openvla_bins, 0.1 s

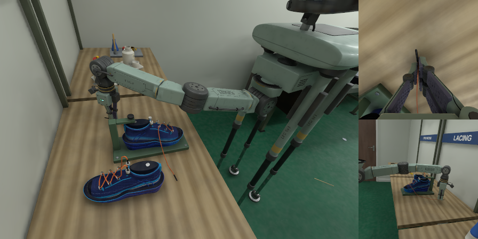R -316 -12 812, -11 76 64, 25 -60 76, 2. Base. Camera 577, 10 -77 -64

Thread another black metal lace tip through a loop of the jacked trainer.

129 126 127 128 128 128 0 128 128 128
